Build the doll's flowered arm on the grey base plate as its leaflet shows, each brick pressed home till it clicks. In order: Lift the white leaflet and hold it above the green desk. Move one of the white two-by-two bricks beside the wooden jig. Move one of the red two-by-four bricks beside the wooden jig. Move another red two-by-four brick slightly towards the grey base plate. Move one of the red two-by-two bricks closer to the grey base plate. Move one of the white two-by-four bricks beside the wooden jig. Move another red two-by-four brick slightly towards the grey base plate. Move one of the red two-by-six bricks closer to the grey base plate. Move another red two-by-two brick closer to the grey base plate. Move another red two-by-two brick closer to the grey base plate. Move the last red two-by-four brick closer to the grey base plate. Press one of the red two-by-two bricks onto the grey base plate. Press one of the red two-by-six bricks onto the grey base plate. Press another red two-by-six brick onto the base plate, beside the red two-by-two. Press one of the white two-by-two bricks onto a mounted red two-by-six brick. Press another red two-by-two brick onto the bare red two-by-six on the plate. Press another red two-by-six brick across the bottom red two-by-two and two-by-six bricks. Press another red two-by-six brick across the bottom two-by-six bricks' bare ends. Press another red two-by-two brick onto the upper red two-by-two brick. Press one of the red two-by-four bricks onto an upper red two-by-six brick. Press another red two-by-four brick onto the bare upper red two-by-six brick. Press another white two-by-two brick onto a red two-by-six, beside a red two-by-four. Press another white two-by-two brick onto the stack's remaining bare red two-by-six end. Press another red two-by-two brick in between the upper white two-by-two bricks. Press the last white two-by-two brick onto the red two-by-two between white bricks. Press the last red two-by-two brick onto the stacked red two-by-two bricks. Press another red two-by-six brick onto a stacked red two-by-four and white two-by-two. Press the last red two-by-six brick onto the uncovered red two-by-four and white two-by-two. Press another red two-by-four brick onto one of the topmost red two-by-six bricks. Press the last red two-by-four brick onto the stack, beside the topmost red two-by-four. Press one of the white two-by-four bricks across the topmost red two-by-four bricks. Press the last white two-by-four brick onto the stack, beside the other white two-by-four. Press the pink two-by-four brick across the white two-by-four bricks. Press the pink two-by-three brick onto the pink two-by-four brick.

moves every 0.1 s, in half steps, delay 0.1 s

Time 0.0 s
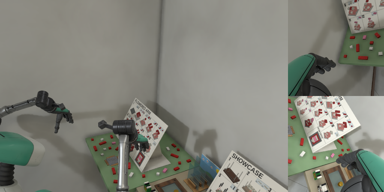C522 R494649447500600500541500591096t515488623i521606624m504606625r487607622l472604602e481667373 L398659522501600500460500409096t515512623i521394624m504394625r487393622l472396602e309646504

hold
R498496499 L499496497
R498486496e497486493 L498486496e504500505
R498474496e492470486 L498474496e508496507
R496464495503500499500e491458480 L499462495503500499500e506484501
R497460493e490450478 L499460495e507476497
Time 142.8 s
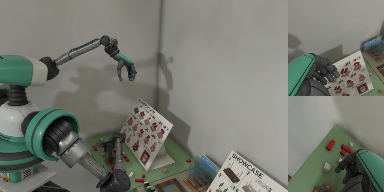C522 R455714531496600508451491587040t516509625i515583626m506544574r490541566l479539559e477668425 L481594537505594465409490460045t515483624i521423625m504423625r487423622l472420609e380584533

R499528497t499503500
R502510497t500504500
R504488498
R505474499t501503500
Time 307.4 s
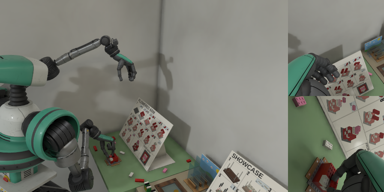C522 R459709526523588459587500549004t515533624i516561625m507544567r490541559l478541553e436689452 L481595538505593465409490460045t515483624i521423625m504423625r487423622l472420609e380584533

R505492491528502515500
R505494491530502516500
R502498492530500516500
R502500492531500514500
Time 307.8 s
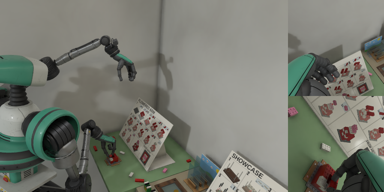C522 R459708525512597478587500549004t515533624i516561625m507544567r490541559l478541553e434691442 L481595537505593465409490460045t515483624i521423625m504423625r487423622l472420609e380584533

R504500493531500514500e509502442
R504500493529500513500t501505499i500496499l501499501e524498444
R503498495520500510500e517498464
R499500497
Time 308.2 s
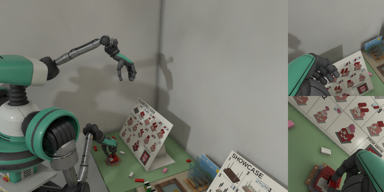C522 R459708524502600500587498549004t515534624i516561625m507544567r490541559l479540554e436691432 L481595537505593465409490460045t515483624i521423625m504423625r487423622l472420609e380584533

hold
hold
hold
hold
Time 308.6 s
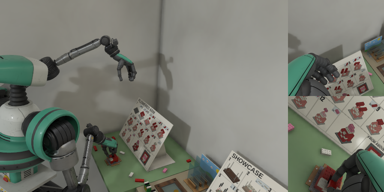C522 R459708524501600501587498549004t515534624i515561625m507544567r490541559l479540554e436691432 L481595538505593465409490460045t515483624i521423625m504423625r487423622l472420609e380584533

R499502497503502502500
R498502499507502504500
R498504499
R500502500502500501500
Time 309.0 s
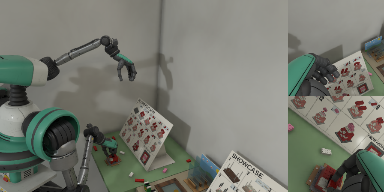C522 R459709524500600503588499548004t515534624i515561625m507544567r490541559l479540554e435691431 L481595537505593465409490460045t515483624i521423625m504423625r487423622l472420609e380584533

R500502500
hold
hold
hold
R498500499500502500500
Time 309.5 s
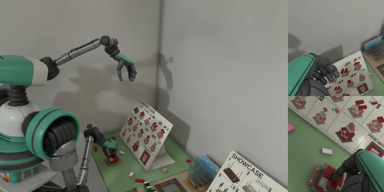C522 R459709524499600504588499548004t515534624i515561625m507544567r490541559l479540554e435691430 L481595537505593465409490460045t515483624i521423625m504423625r487423622l472420609e380584533

hold
R500502500
hold
hold
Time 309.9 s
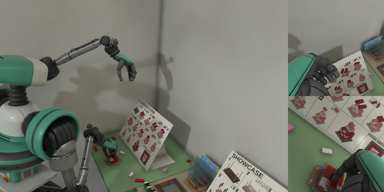C522 R459710524499600504588499547004t515534624i515561625m507544567r490541559l479540554e435691430 L481595537505594465409490460045t515483624i521423625m504423625r487423622l472420609e380584533

R500500500
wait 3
R499500502
hold
R498502499
hold
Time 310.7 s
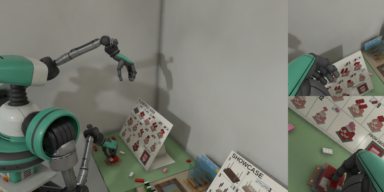C522 R459710525499600504588499547004t515534624i515561625m507544567r490541559l479540554e435691430 L481595537505593465409490460045t515483624i521423625m504423625r487423622l472420609e380584533

hold
R500500500
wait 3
R498502499
R499506497
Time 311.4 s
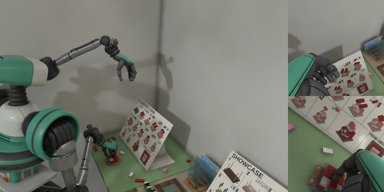C522 R458710524499600504588499547004t515534624i515561625m507544567r490541559l479540554e435691430 L481595537505593465409490460045t515483624i521423625m504423625r487423622l472420609e380584533

R499506497
R500504500
R500504500
R500504500
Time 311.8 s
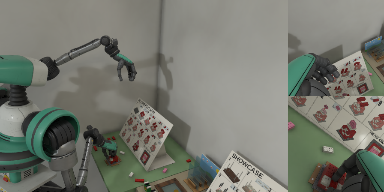C522 R458711524499600504588499547004t515534624i515561625m507544567r490541559l479540554e435691429 L481595537505594465409490460045t515483624i521423625m504423625r487423622l472420609e380584533

R502502501
R505502503
R507502504t501506498i501494498m500500499r500501500l500501499
R507502504t501507498i501493498m500500498r500501499
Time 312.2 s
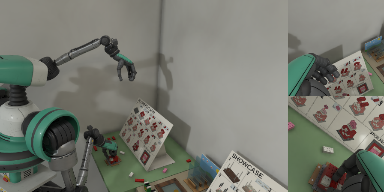C522 R459712525499600504588499547004t515534624i516561625m507544567r490541559l479540554e435691430 L481594537505594465409490460045t515483624i521423625m504423625r487423622l472420609e380584533

Rt501509497m500500498r500501498l500501498
Rt501511497i501493498m500500498
Rt501513496i501493497m500500498r499501498l500501498
hold
Rt501509497i501494498
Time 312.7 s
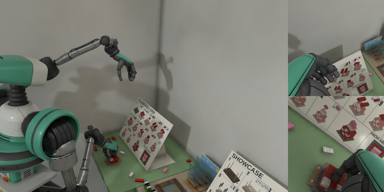C522 R459712525499600504588499547004t515533624i516559624m507545563r490543556l478542551e435691430 L481594537505594465409490460045t515483624i521423625m504423625r487423622l472420609e380584533

R500500500t500503499i500498500m500500501r501500500l500499501
R498500499t500499500i500501500r501499501
R497500498t500498500i500501500
R498498499t500498500i500502500
R500496500t500497500i500502500
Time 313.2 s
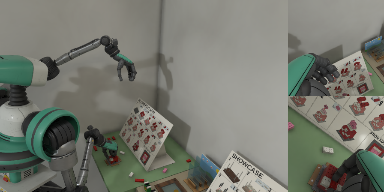C522 R459712525499600504588499547006t515532624i516561625m507545564r491542557l478541552e435691430 L481595537505593465409490460045t515483624i521423625m504423625r487423622l472420609e380584533

R500490500t500496500i499504500
R500480500
R502470501501500498500i500502500m500500502r500500502l501500502e521496508
R510470503502500492500i500502500m499501504r499500504l500500503e530494509
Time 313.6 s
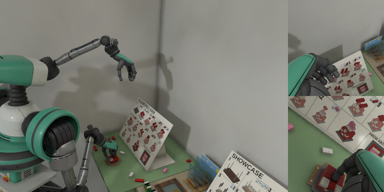C522 R459709525499600504588499547013t515527624i515565625m507545565r491542557l478541552e436691431 L481595537505594465409490460045t515483624i521423625m504423625r487423622l472420609e380584533

R518476509503500483500m499499507r500499503l500500503
R518486509504502481500r500500502l500500503
R512490507503500483500m500500502r500500502l501498503
R505496503m500500502r500500502l501498503
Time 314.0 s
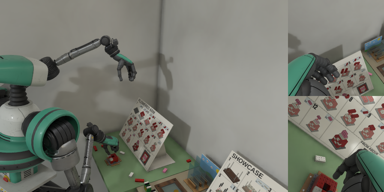C522 R463705526510599507588488547013t515527624i515567625m506543571r490541561l478541556e440690431 L481595537505593465409490460045t515483624i521423625m504423625r487423622l472420609e380584533

R502498501m500500502r500500502l501499503
Rm500500502r500500502
Rm500500502r500500502l500500501
R500502500
R498512499r500499501
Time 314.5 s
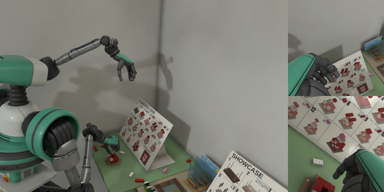C522 R463704527513599507587485547013t515527624i515567625m506543573r490541565l479539560e440690431 L481595537505594465409490460045t515483624i521423625m504423625r487423622l472420609e380584533

R496524500500502500500
R498528499r500499501
R500526500
R503524499
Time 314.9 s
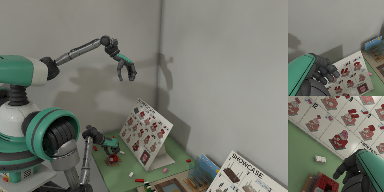C522 R463708527513599507587485546013t515527624i515567625m506543574r490540566l479539560e439690430 L481594537505594465409490460045t515483624i521423625m504423625r487423622l472420609e380584533

R504530498
R505532499t500499501
R507528500
R504510500t500497502
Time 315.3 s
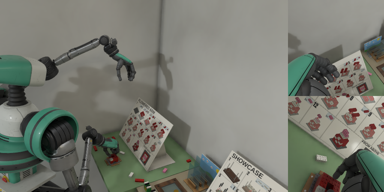C522 R462709526512599508587486547011t515529623i515567625m506543574r490540566l479539560e439690429 L480594537506594465409491460045t515483624i521423625m504423625r487423622l472420609e380584533

R503492502t500496502
R507490504
R510498503
R509514501t500501500
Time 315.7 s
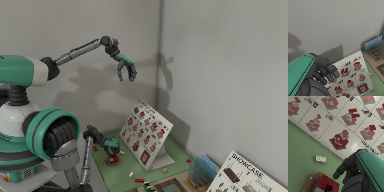C522 R464708527512599507587486546014t515526625i515567625m506543574r490540566l479539560e439690431 L481595538505593465409490460045t515483624i521423625m504423625r487423622l472420609e381584533

R505528499
R504526498e507498488
R504524498498500499500
R504506500
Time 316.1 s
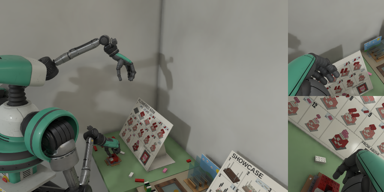C522 R464709527512599508587485546013t515528624i515567625m506543574r490540566l479539560e440690430 L480594537506594465409491460045t515483624i521423625m504423625r487423622l472420609e380584533

R502490501t500499500
R497490501t499499500
R490496497
R493516496
